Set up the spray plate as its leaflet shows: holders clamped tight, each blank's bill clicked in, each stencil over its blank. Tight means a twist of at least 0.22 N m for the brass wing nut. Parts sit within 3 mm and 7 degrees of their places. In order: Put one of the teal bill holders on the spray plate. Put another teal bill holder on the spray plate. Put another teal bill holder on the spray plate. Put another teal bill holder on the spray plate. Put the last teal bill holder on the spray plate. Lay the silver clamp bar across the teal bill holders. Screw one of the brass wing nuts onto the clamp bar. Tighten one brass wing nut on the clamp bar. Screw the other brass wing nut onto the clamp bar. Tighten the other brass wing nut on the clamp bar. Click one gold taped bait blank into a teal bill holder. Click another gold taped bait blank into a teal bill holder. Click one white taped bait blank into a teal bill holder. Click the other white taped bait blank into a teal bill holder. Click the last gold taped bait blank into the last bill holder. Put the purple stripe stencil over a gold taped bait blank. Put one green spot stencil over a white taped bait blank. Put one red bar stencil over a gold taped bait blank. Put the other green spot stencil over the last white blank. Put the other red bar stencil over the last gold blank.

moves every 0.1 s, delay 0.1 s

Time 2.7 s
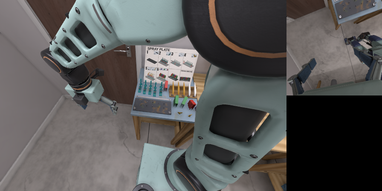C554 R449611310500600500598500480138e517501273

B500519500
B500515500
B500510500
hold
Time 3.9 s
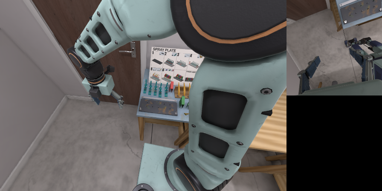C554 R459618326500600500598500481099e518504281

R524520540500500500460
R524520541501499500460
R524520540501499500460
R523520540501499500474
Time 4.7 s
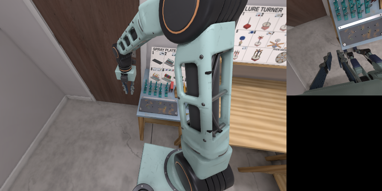C554 R479635359500600500598500482022e520513302

R523520540
R524520540500499500500
R524520540
R524520540
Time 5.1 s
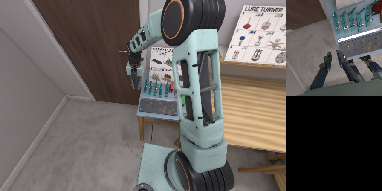C554 R490644377500600499599500484022e523523314

R524520540
R523519540502499500500
R522518537
R518515529
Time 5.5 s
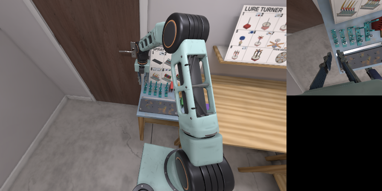C554 R501654396500600499599500485022e527539328

R512511521
R506507512
R502504504
hold
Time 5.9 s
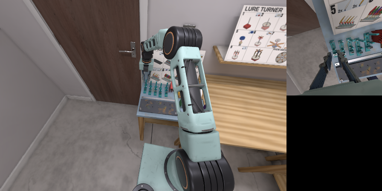C554 R506658404500600500599500485022e528544331

R500500500500500500500
hold
hold
R498509499
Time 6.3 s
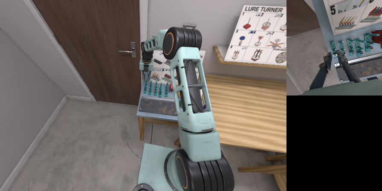C554 R506658404500600500599500485022e528545331

R498518499
R498526499
R499527500
R499520500
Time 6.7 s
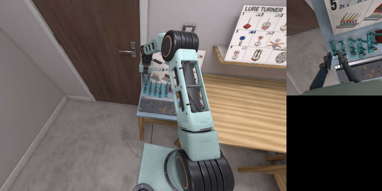C554 R505667404500600500599500485022e527550334

R500511500501500500500
hold
R500501499
R500500500
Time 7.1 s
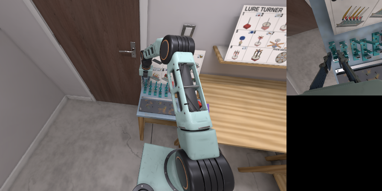C554 R505671404500600500599500485022e527551335

R500500500500500500478
hold
hold
hold
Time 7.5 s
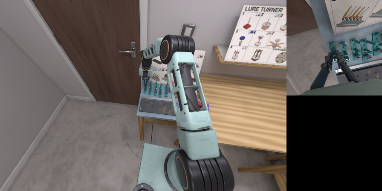C554 R505671404500600500599500485009e527551335

hold
hold
hold
hold
R500492499
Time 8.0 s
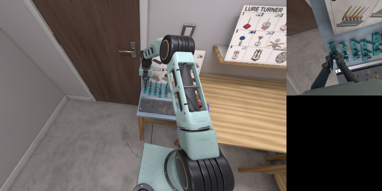C554 R505671404500600500599500485009e527551335

R500484495
R501479484
R502479473
R503482462e507465480
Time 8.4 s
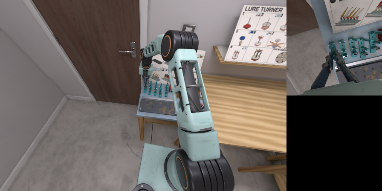C554 R506665399500600501599500485009e528541329

R503489454
R503493450
R503495449
R503497449
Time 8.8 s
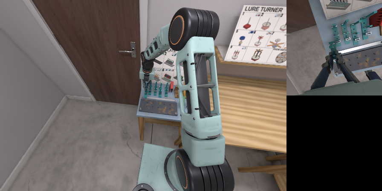C554 R507660382500600502599500485009e530530321

R503500453
R502506465
R501512478
R500511490
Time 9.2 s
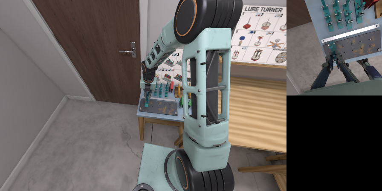C554 R508661361500600501599500485009e529521313

R500506497
R500502500
hold
hold
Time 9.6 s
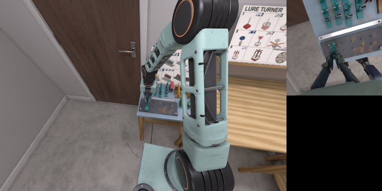C554 R508664360500600500599500485009e528522314

hold
R500501500
R500503501
R500504501
R500505500
R500505500
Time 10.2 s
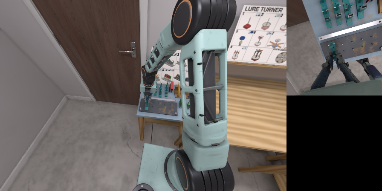C554 R508665360500600500599500485009e528523315

R500505500
R500504500
R500504500
R500505500
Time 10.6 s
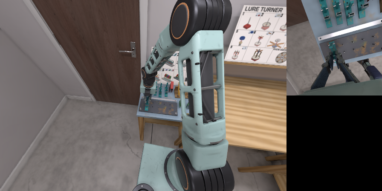C554 R508667360500600500599500485009e527524316

R500505500
R500503500
R500500500
hold
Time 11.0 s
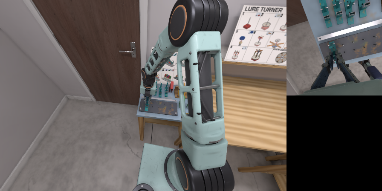C554 R508668360500600500599500485009e527524317

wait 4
R500500500500500500514
R500500500500500499510
hold
hold
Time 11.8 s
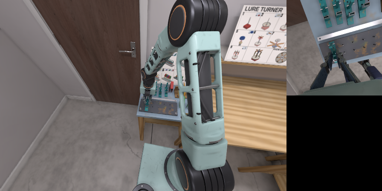C554 R508668360501600500599499485021e527524316

hold
hold
hold
hold
R500491500
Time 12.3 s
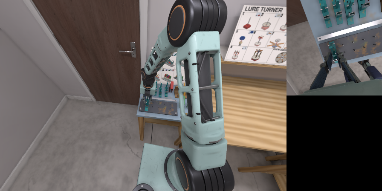C554 R508668360501600500599499485019e527524316

R500482501
R501474505
R503471512
R505475524
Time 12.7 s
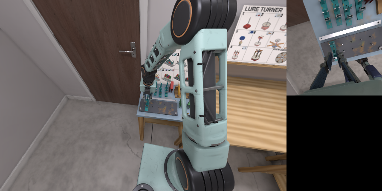C554 R508661361501600501599499485019e528521313

R507485536499500501500
R509495546
R510502550500500500506
R510505551500500500500
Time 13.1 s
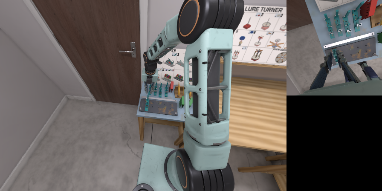C554 R511654378500600500599500485019e532526319

R510506549
R509509540
R506510528
R502508514
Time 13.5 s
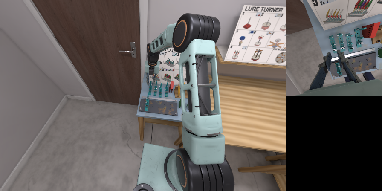C554 R515657396500600499599500485025e533537327

R500505505
hold
hold
R500500500
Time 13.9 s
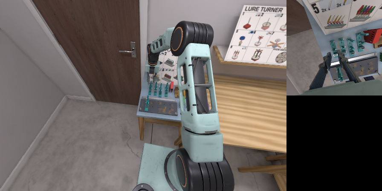C554 R516659400500600499599500485025e533540329

hold
R500502500
R500508500
R500517500
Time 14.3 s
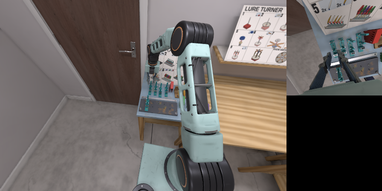C554 R516660400500600500599500485025e533540329

R500523500
R500526500501500500500
R500519500
R500510500
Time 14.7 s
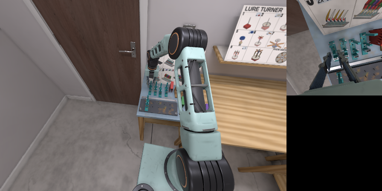C554 R516670399500600500599500485025e533546332

R500504500
hold
hold
R500500500500500500475
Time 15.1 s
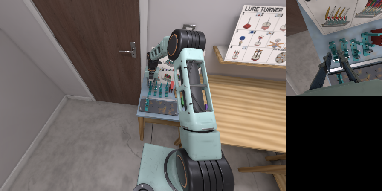C554 R516671400500600500599500485025e533547333

hold
hold
hold
hold
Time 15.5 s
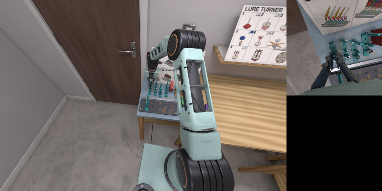C554 R516671400500600500599500485009e533547333

hold
hold
hold
R500491500
R500481500
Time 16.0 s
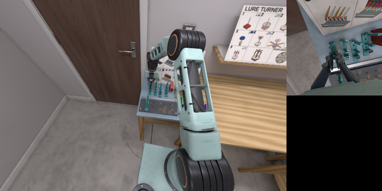C554 R516671399500600500599500485009e533546332

R500468499
R501459499
R501458497
R500463492
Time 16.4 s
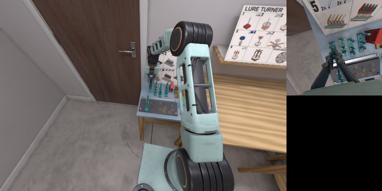C554 R516659399500600501599500485009e533539329

R501474481
R502485469
R503497459
R503506453e505477478
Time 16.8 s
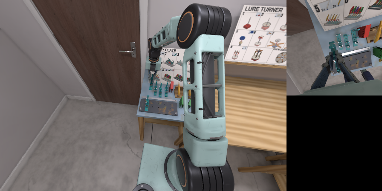C554 R516647391500600501599500485009e534528320

R504511450e504480480
R504514451e501484482
R503519455e499490488
R503523462e498497496
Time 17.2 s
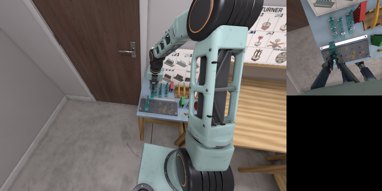C554 R518651370500600501599500485009e535518311

R502524475e497503504
R501523487e497508509
R500516495e497508509
R500508499e499504505
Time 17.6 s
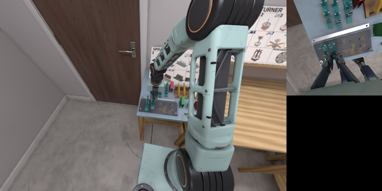C554 R518661358500600500599500485009e534519311

Re500502502
R500501500
R500500500
hold
hold
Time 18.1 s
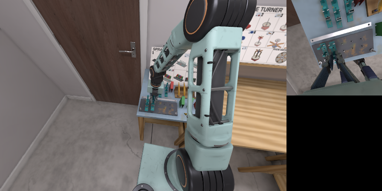C554 R518664358500600500599500485009e534520312

R500501500
R500503501
R500505501
R500505500
R500505500
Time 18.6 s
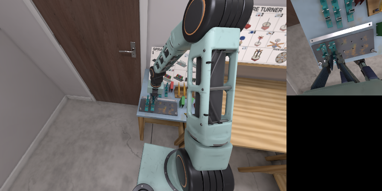C554 R518665358500600500599500485009e534521314

R501504500
R500504500
R500505500
R500505500
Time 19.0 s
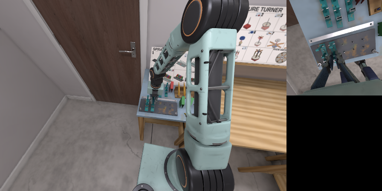C554 R518667358500600500599500485009e533522315

R500505500
R500504500
hold
R500500500
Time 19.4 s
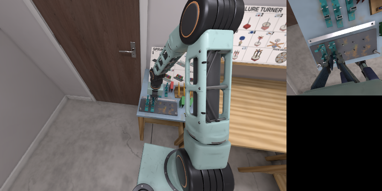C554 R518669358500600500599500485009e533523316

hold
hold
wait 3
R500500500500500500514
R500500500500500500510
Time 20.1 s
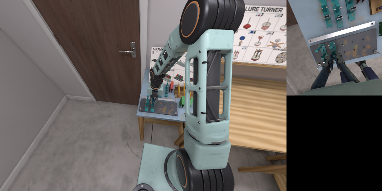C554 R518669358500600500599500485009e533523316

hold
hold
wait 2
R500491500
R500481501
